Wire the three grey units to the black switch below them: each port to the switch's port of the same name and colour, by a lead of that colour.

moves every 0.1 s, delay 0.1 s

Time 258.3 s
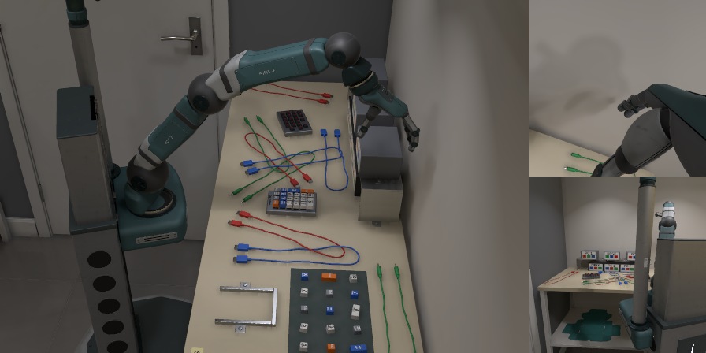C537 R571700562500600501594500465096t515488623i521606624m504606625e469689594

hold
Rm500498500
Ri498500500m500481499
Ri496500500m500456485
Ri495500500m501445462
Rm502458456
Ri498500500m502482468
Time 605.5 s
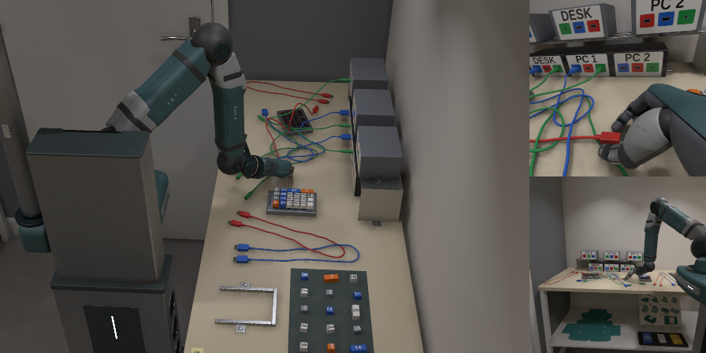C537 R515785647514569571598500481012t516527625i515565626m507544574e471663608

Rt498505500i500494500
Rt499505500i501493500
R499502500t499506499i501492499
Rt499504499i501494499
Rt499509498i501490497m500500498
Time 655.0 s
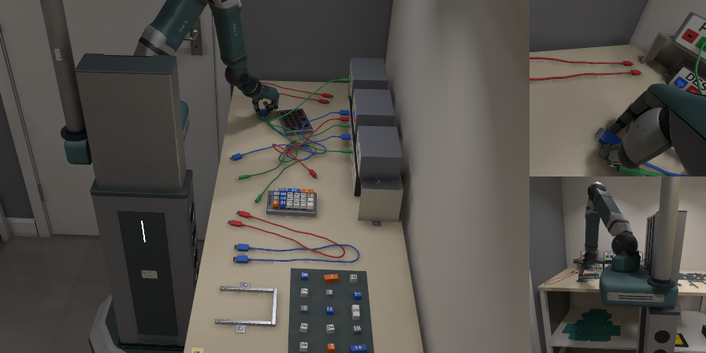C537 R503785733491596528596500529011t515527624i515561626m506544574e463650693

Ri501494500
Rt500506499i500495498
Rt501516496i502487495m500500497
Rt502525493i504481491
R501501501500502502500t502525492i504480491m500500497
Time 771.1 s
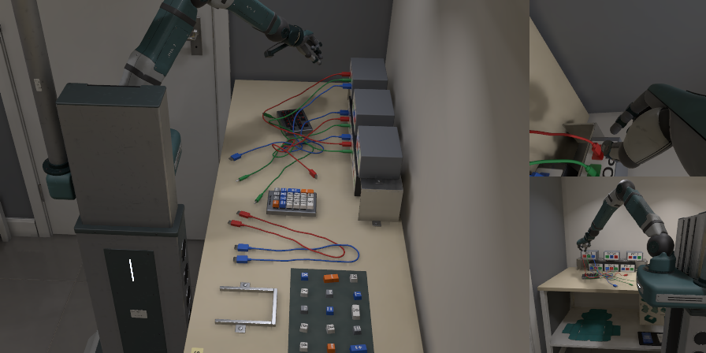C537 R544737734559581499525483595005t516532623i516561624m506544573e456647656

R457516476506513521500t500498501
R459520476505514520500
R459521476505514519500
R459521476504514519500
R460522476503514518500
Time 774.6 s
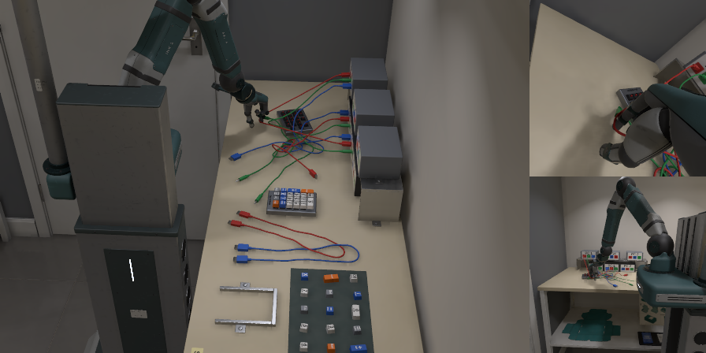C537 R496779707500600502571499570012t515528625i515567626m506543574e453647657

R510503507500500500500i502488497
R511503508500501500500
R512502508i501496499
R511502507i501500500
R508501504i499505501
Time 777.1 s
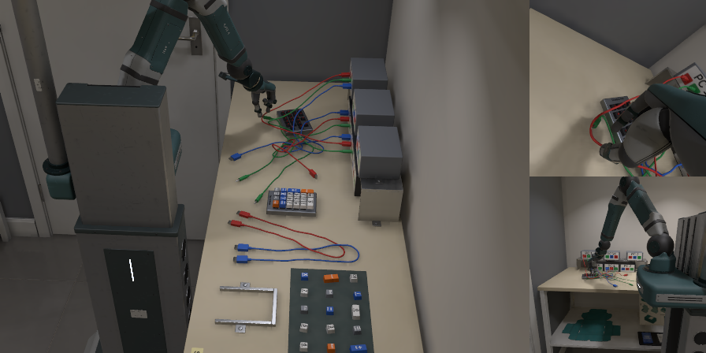C537 R502772708502600499569499572011t515528625i515565625m506543574e450643653

R502522500
R501520500
R500518500
R500516500
R500510499
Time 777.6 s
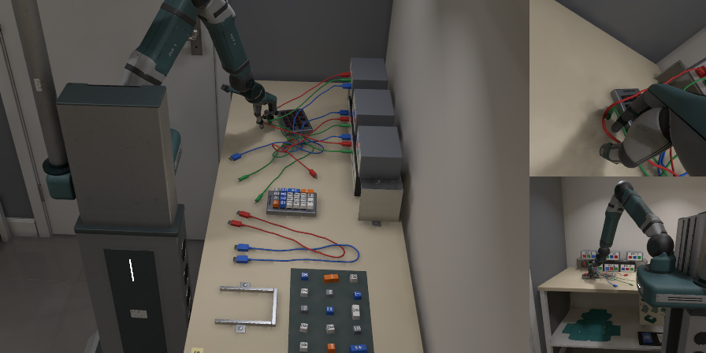C537 R503782709503600498568500573011t515528625i515565625m506543574e457650659

hold
hold
hold
Rt500506500i500496500
hold
Rt500506499i500496500
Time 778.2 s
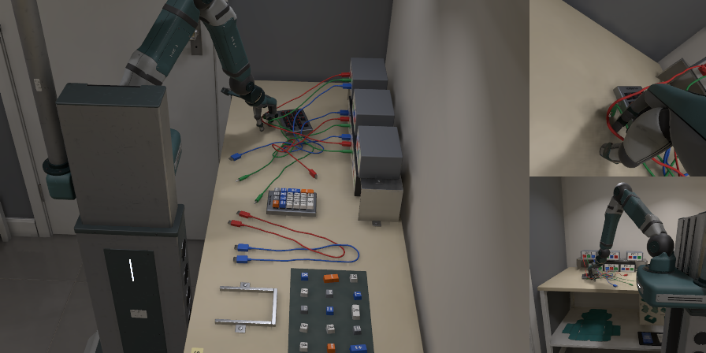C537 R503784708503600498568500573008t515531625i515563625m506543574e458651660

Rt500506499i501495500
Rt500505500
Rt500503500i501495500
Rt500503500i500495500
Rt500504500
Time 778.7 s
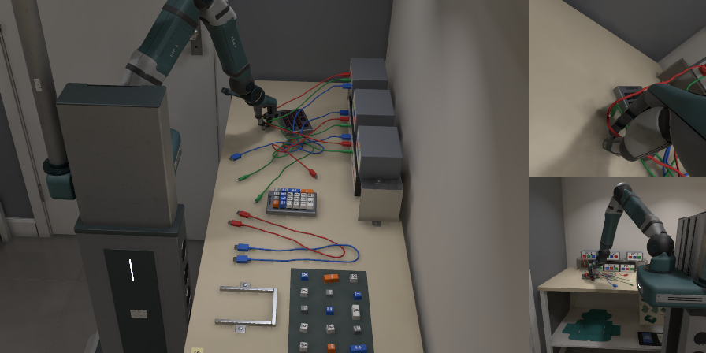C537 R503784708503600498568500573000t515538624i516557625m506543574e458651660

Ri500495500
Rt500504500
R500499500t500504499i501495499m500500499
R500494500t501509497i502490496m500500497
R500488500t500505498i501494498
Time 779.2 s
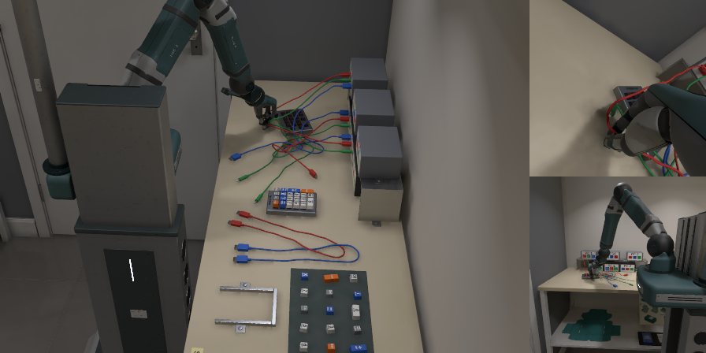C537 R503783708503600498568500573000t515541625i516552626m506543574e458651660

R500484500t500506498i501494498m500500497
R500483500t501510497i502490497m500500497
R500483500t501511496i502488496m500500497
R500483500m500500497
R500484500m500500497
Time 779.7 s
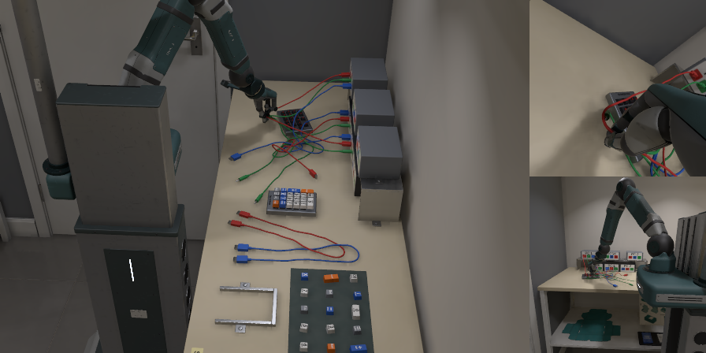C537 R503776708503600498568499573000t515542624i518551626m506544569e454647656

R501486500m500500497
R500492500m500500497
Rm500500497
Rm500501498
R500500500m500501498
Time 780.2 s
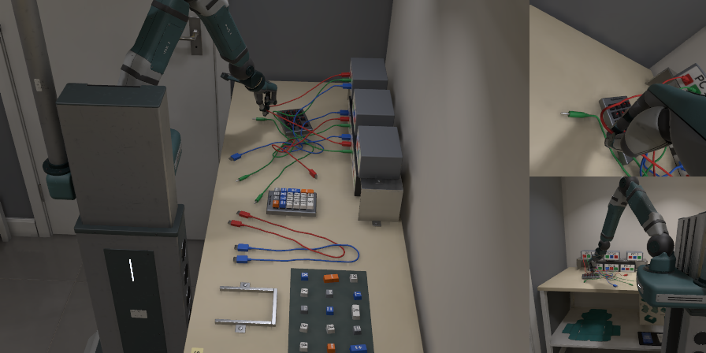C537 R504771708503600498569499573000t514542624i517551625m506544565e451644653

Rm500501499
hold
hold
hold
R500507499
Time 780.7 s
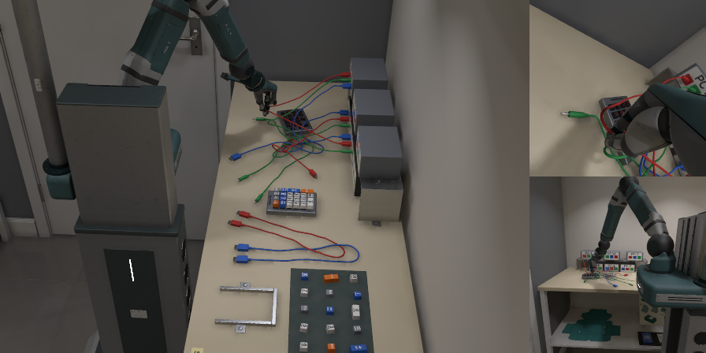C537 R504771709503600498569500573000t514542624i517551625m506545563e451644653

R500513498
R500517498
R500517498t502512496
R500517498
R500515498500501500500
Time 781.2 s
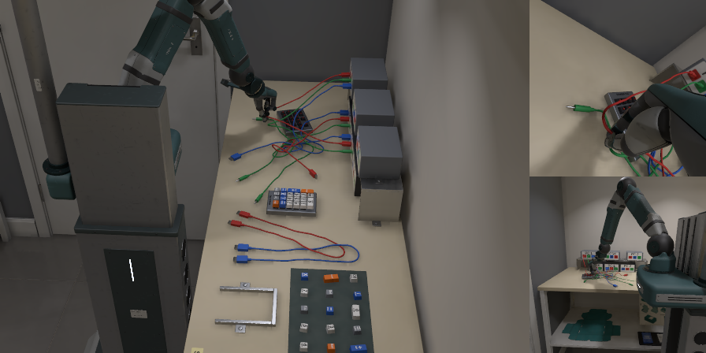C537 R503777708503600498569500573000t514542624i517551625m506545563e454647656

R500509499
hold
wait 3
Rt502511496
Rt502506498i501495498m500500502
Rt501495500i499506500m500500506
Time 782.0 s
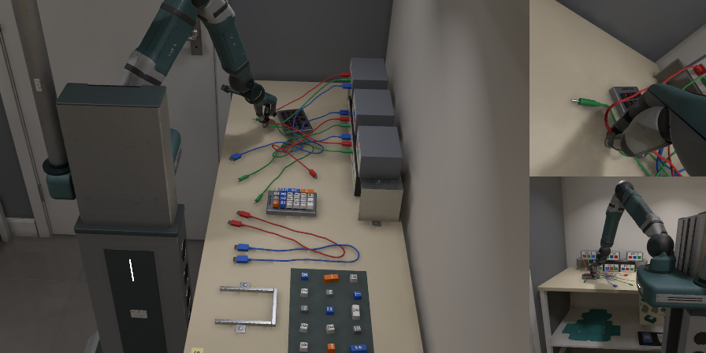C537 R503781707503600498569500572000t514542624i517551625m506545563e457649658

Rt501488500i498514500m500497509
Rt500487500i497518500m500498508
Rt500490500i498513499m500500506
Rt500496500i499506499m500500502
Ri500501500m500501501
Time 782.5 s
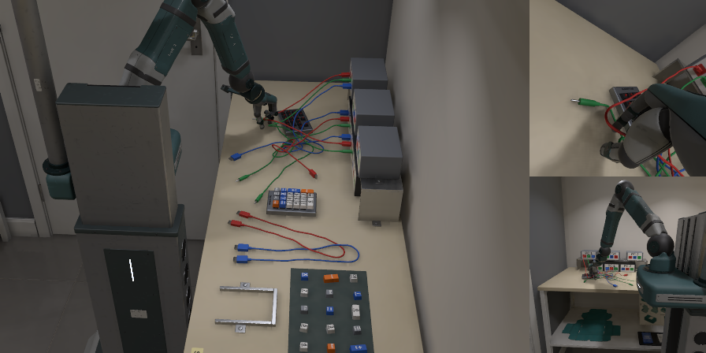C537 R503781707503600498569500572011t515528624i515566625m507543574e457649658

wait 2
Ri500499500
hold
R500499500
R500492500
R499484500
R495474499500499500500
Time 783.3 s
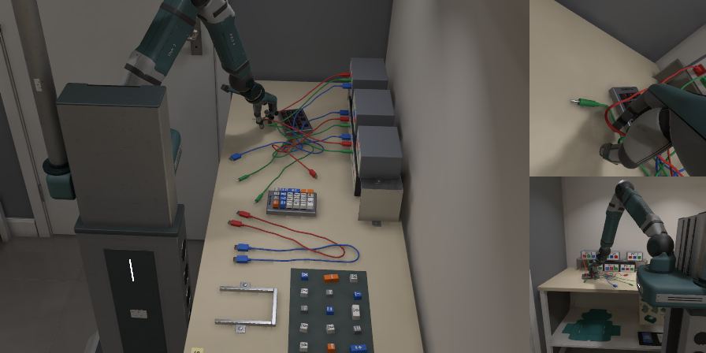C537 R504780707503600498569500572011t515528624i515565625m507544574e456649658

R490468499
R485466498500498500500
R482468498500497500500
R483474499500497500500
R487482500500498500500
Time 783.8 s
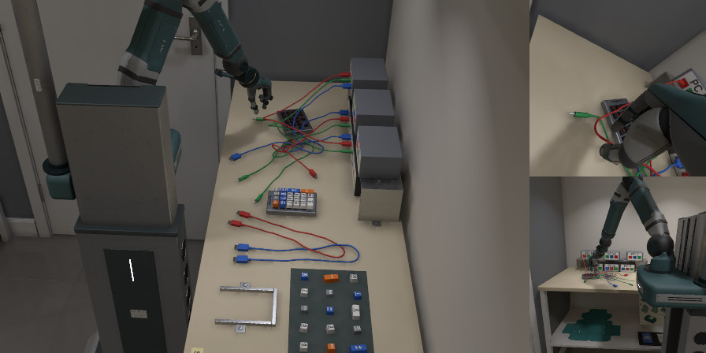C537 R498765707503600498567499574011t515528624i515565625m507544574e445639649

R493490500
hold
hold
hold
Rt500499500i500502500
